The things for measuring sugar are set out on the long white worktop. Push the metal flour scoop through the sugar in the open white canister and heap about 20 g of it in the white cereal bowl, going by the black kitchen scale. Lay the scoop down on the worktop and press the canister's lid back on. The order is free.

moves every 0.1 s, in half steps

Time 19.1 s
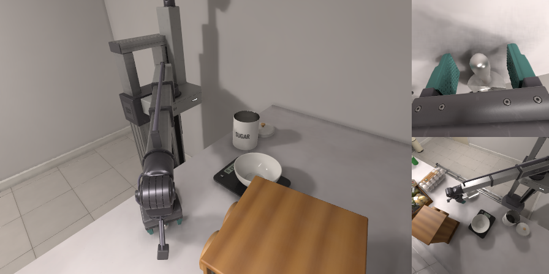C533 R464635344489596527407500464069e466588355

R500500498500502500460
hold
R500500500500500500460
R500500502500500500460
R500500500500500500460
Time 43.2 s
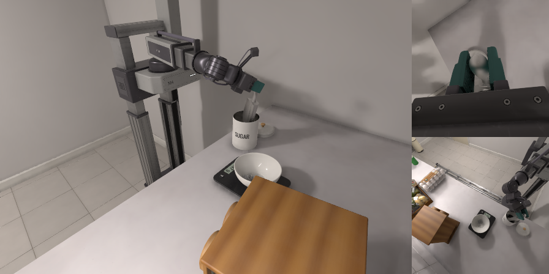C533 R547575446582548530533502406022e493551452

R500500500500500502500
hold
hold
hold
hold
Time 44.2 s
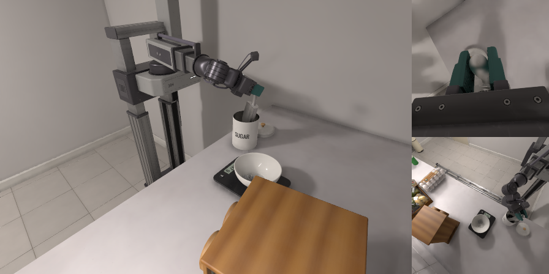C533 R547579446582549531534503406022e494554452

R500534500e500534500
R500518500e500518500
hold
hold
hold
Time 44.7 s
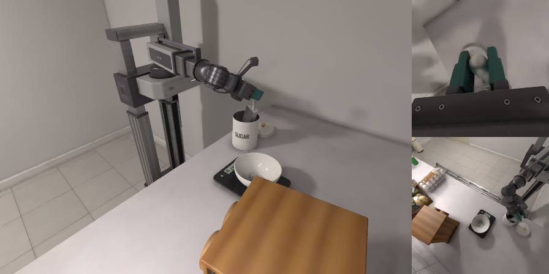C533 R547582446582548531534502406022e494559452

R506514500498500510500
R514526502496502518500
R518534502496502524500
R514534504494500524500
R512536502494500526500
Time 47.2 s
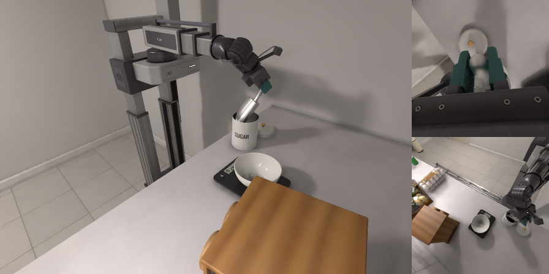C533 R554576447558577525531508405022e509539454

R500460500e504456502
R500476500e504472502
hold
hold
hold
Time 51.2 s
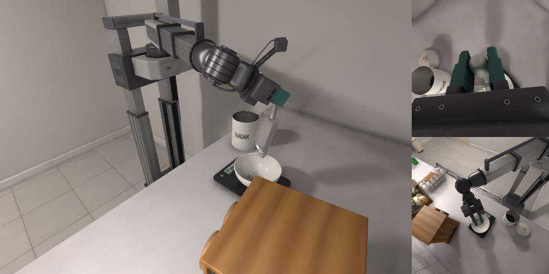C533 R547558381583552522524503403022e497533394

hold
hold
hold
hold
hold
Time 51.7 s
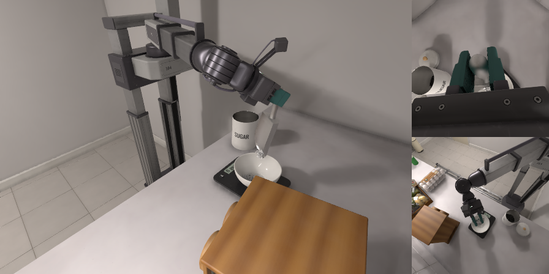C533 R547558381583552522524503403022e497533394

hold
hold
hold
R500502500
R500510500e500512498
R500526500e500528498
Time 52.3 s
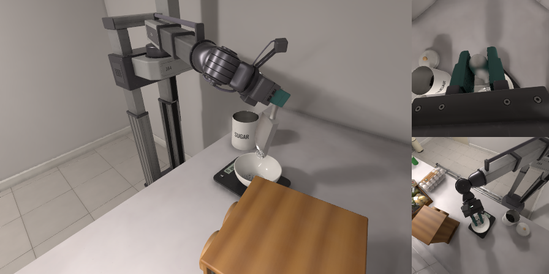C533 R547559382583552522524503403022e497534394

R500542500e500540498
R500556500e502548500
R500560500e504548500
R500560500e502548500
R500552500e500548498
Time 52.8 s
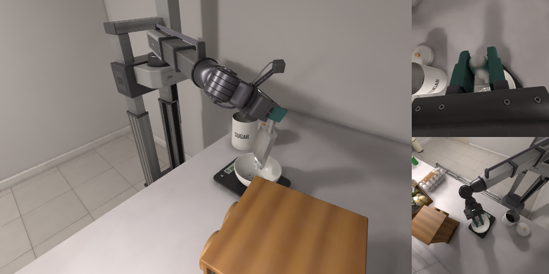C533 R547571381582553522524503403022e498545394

R500540500e496546498
Re496528498
hold
hold
hold
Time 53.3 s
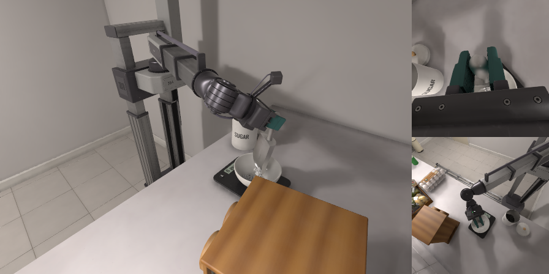C533 R547576381583552522524503403022e497551394

hold
R480484498502500488500
R462466496504500476500
R448454494504500470500
R450454494504500470500
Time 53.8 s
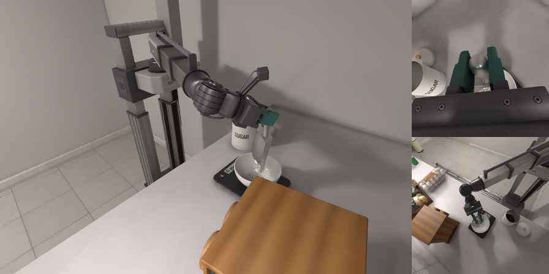C533 R541571381589540523525501403022e490551393

R452452494504500470500
R452450494504500470500
R450448494504500470500
R450448494502498470500
R452448494502498470500
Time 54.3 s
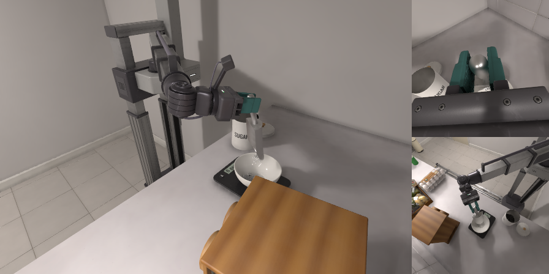C533 R530560380595518524524498403022e476551392

R452448494504500470500
R454448496504500468500
R456450496504500470500
R472468496502500480500
hold
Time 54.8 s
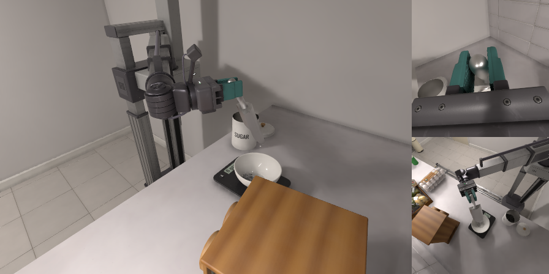C533 R518548378597493524524494403022e466551391

R500498500
hold
hold
R500500500
hold
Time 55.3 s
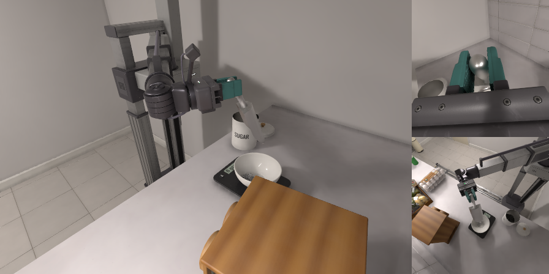C533 R518547378597493524524494403022e466551391

hold
hold
hold
hold
R500510514500494504500
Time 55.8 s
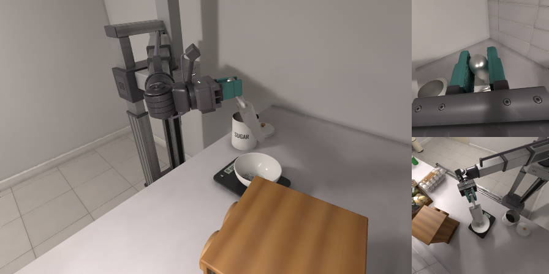C533 R518548378597493524524494403022e466551391

R502524532500490512500
R502540550496484524500
R500552560494480532500
R494560562492478536500
R490564558490480536500
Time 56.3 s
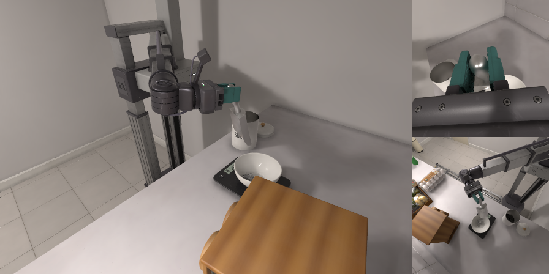C533 R518557390592513537537498407022e468551397

R484564550488482536500
R480564546486482536500
R476564540486482536500
R474562536484482536500
R470560530482482534500
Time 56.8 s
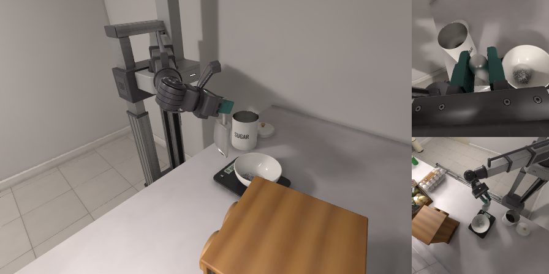C533 R513572400579541546550501413022e470552403

R466556526480482534500
R462554522480484534500
R462552518478484534500
R460548512478484534500
R458546506476484532500
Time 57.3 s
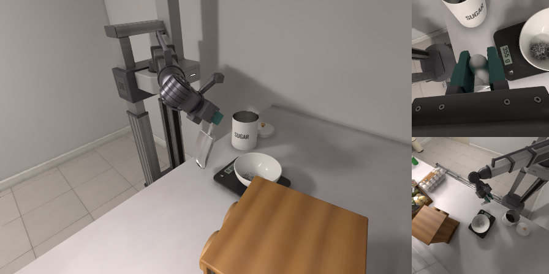C533 R504586406553572546563503422022e472551409

R456542502476484532500
R456540498474484530500
R458536494474484530500
R458532490472484528500
R460528486472484528500
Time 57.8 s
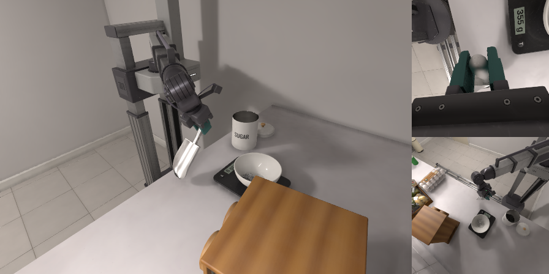C533 R493595406526591533572505430022e473551414

R460524482470484526500
R464518480470484526500
R466514478468484524500
R470508474468482522500
R472506472468482522500
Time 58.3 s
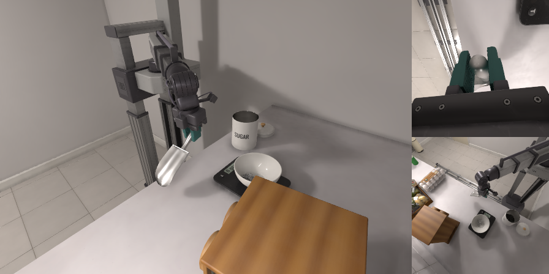C533 R483600401502599510580504440022e475551420

R478500470468480520500
R482498470466480518500
R488492472466478516500
R494490474468478514500
R500488480474482510500
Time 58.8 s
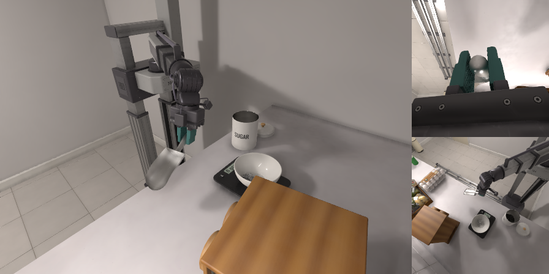C533 R479599394488598482589503455022e477551426

R502490484480486506500
R502494492488492504500
hold
hold
hold
R500502500
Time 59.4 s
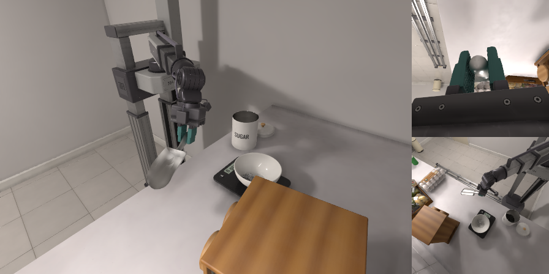C533 R479598392486595472592502461022e478551429

R500512500e500512502
R500526500e500526502
R500540500e500540500
R500552500e500546498
R500562500e498548496
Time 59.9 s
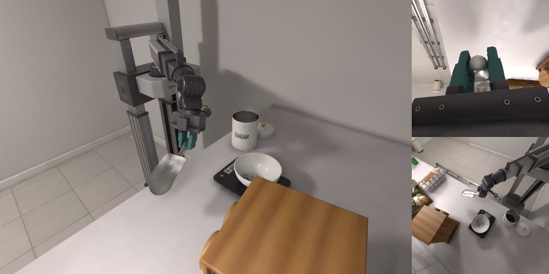C533 R479605392486595472592502461022e478558429

R500562500e498548496
R500558500e500548500
R500558500496500502500e500548502
R500560500e500548500
R500558500e500548500
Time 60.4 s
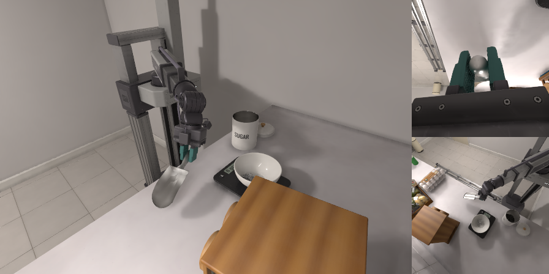C533 R479617392486595473592502461022e478571428

R500560500e500548500
R500558500e500548500
R500558500e500548500
R500556500e500548502
R500550500e502548504
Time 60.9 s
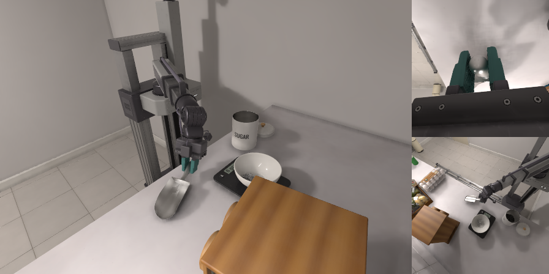C533 R479630392486595473592502460022e478583429

R500538500e502538504
R500522500e500522502
hold
hold
R500498500500500500524
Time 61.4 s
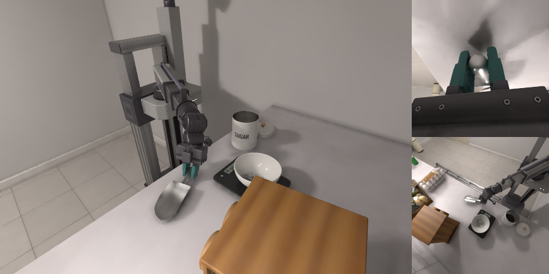C533 R479635392486595472592502461022e478589429

hold
hold
hold
hold
hold
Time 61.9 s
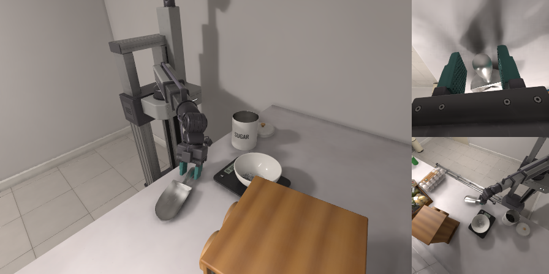C533 R479635392486595471592502461046e478589429

hold
hold
hold
R500496500
R500484500e500482498
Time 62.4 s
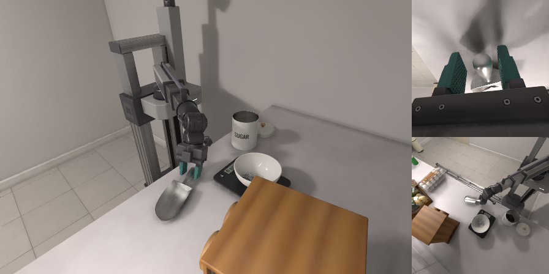C533 R479634392486595471592502461046e478588429

R500468500e500466498
R500452500e500458500
R500440500e502452504
R500438500e502450504
R500438500e500452502
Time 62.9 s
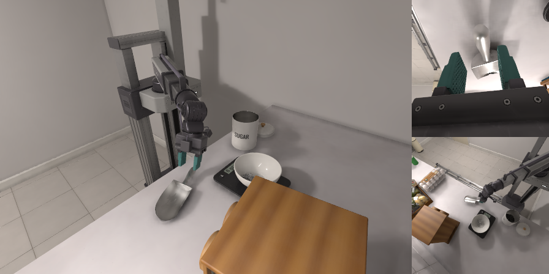C533 R479623392485594470592502461046e478578430

R500442500e500452500
R500442500e500452500
R500442500e500452500
R500444500e500452498
R500456500e498454496
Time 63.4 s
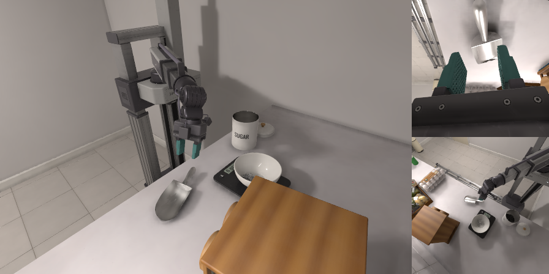C533 R479610392485594471592502461046e478566430

R500472500e498470496
hold
hold
R502502500
R516502496502498500500
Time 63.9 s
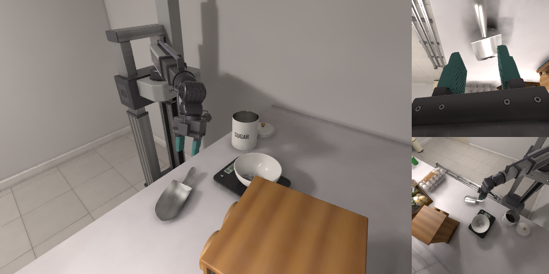C533 R480608392486595471592502461046e478562429

R536502490502494500500
R560502484502490498500
R580502480504488498500
R600502477504486498500
R620502477506484498500
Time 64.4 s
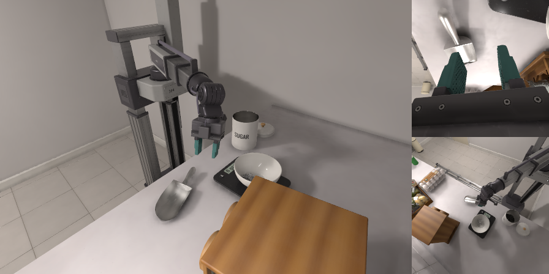C533 R498609387489596473595502470046e490562424

R632504485506482496500
R632504491508482496500
R630504503508482498500
R632502513510482498500
R628504531510482496500
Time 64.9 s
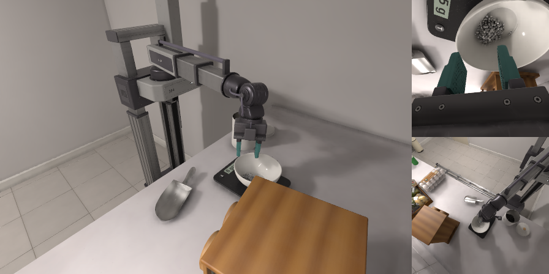C533 R532609387494598479599502485046e518562418

R622504547510482496500
R610504569510480498500
R598502585510480498500
R581502602512480498500
R567502614512482498500
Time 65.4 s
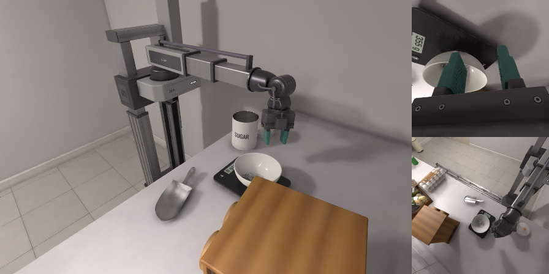C533 R555610405498599486600502500046e539562430

R549502624510482498500
R535500630510482498500
R519500632510482500500
R511500632510482500500
R501502634508482500500
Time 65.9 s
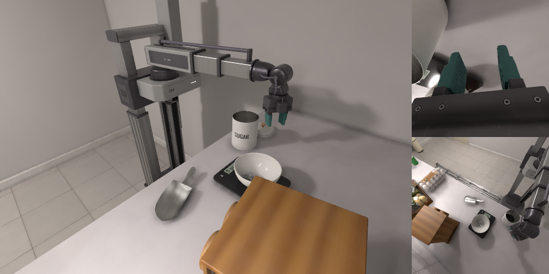C533 R564610440501600495599500517046e544562455

R495502630508482500500
R489502618508484500500
R489500598506486502500
R488500572504490502500
R490500550504492500500
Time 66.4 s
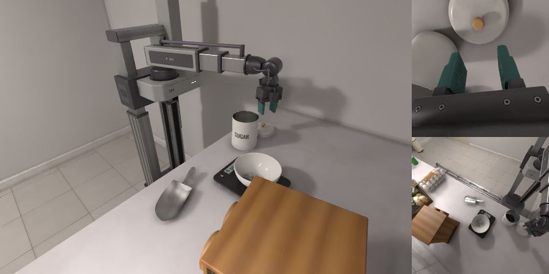C533 R562611464500600499596500529046e540562477

R494500528
hold
hold
hold
R500504500
R500516500e500516500
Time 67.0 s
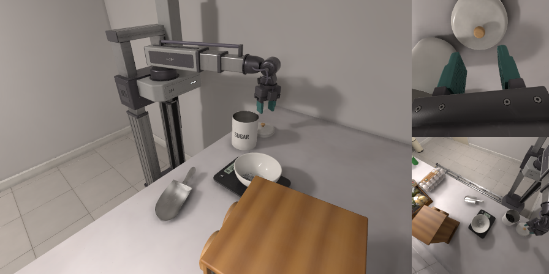C533 R561611467500600500595500530046e539562479

R500534500e500532500
R500550500e500544500
R500562500e500550500
R500562500e500550500
R500560500e500548500
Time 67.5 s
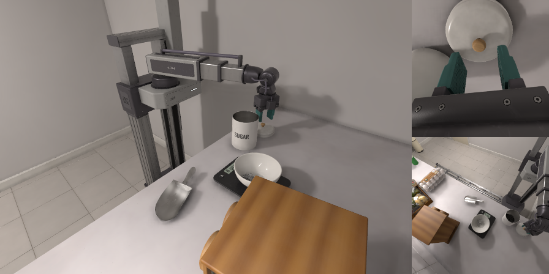C533 R561621467500600500595500530046e539572479

R500560500e500548500
R500550500e500548500
R500534500e500534500
hold
hold
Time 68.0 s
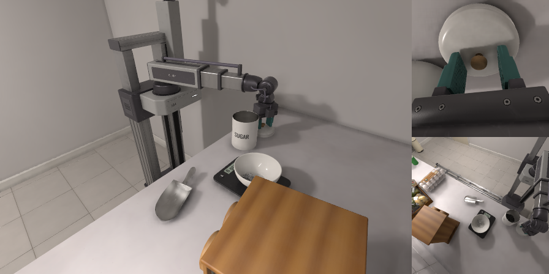C533 R561631467500600500595500530046e539582479

R498498500500500500489
R498500502
R496500504500500500460
R498500504500500500460
R498500502500500500467
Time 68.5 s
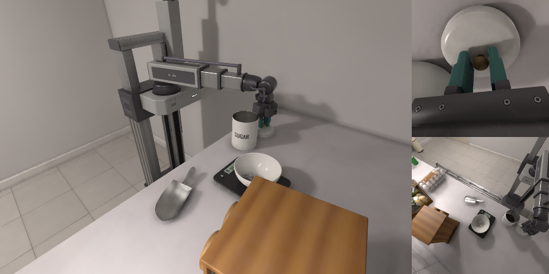C533 R561630467500600500595500530021e539582480

hold
R500500500
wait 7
R500498500
R500488500e502488502
R500474500e502474500
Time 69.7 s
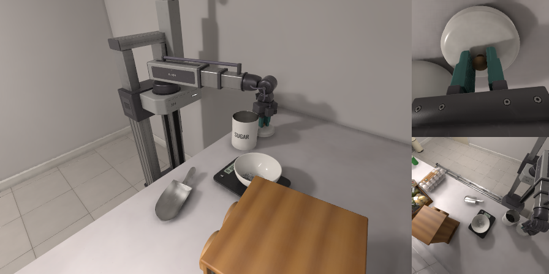C533 R561629467500600500595500530020e539581480

R500458500e500460500
R500446500e500452500
R500438500e500450500
R500438500e500452502
R500436500e500452500
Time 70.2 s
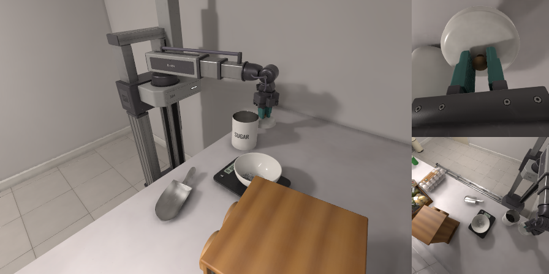C533 R561617467500600500595500530020e539570480

R500438500e500452500
R500438500e500452500
R500438500e500452500
R500438500e500452502
R500440500e500452502
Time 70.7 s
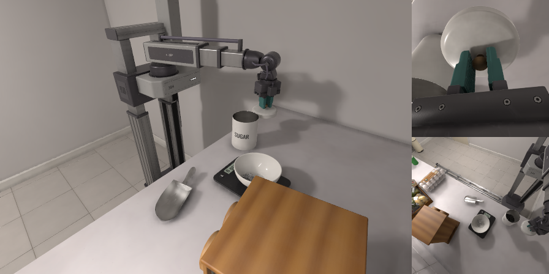C533 R561605467500600500595500530020e539557480

R500438500e500452502
R500440500e500452500
R500446500e500452500
R500458500e500458500
R500476500e500478500
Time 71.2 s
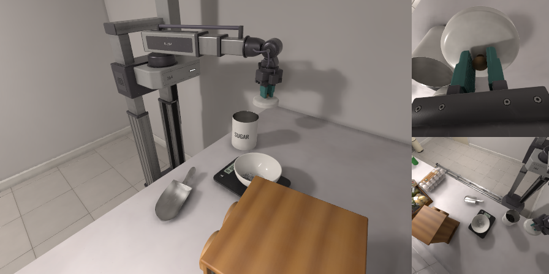C533 R561593467500600500595500530020e539545480

hold
hold
R486502488
R470500472
R450500452
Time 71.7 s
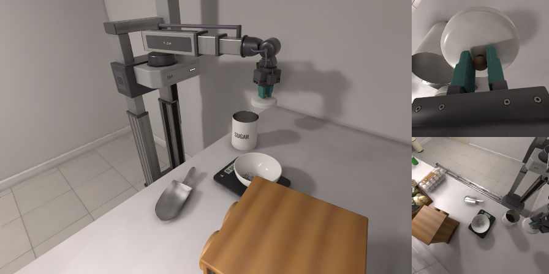C533 R557593464501600500595499530020e536544478

R436500438
R430500432
R430500432
R438500440
R446500450
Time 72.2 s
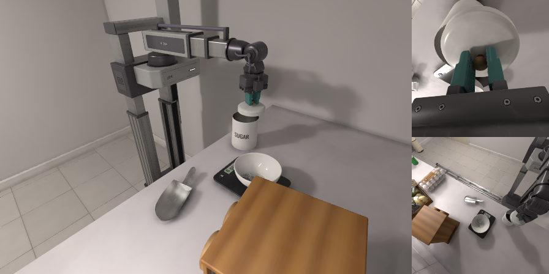C533 R540593448501600500595499530020e522544466

R460500462
R472500474
R486500486
hold
R500500500
R500500500
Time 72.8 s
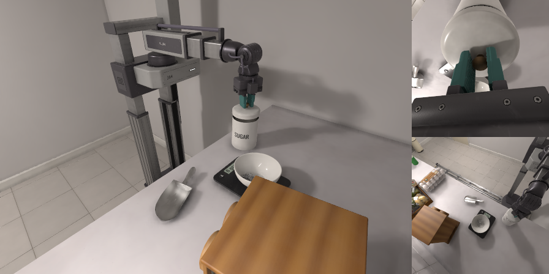C533 R535593443500600500595500530020e517544461

hold
R500504500
R500516500e502518500
R500530500e502532500
R500536500e502536500
R500528500e502528500
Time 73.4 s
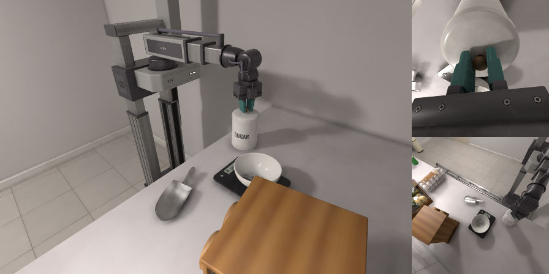C533 R535598443500600500595500530020e517549461

hold
hold
hold
R500500500500500500512
R500500500
hold
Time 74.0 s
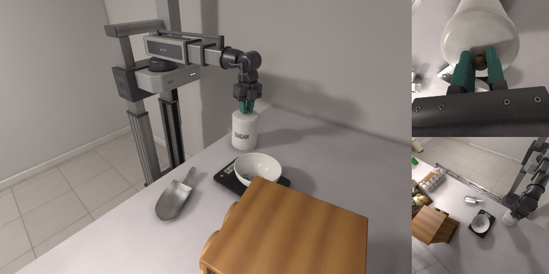C533 R535599443500600500595500530020e517550461

hold
hold
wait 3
R500502500
R500510500e502510500
R500516500e502516500
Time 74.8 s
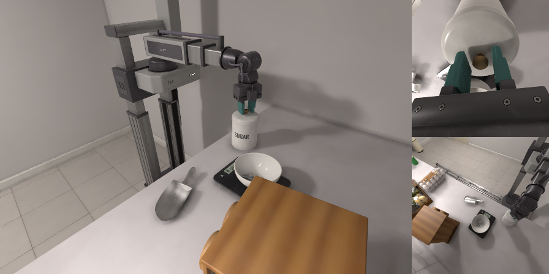C533 R535599443500600500595500530032e517551461

R500514500e502514500
hold
hold
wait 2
R502502500
hold
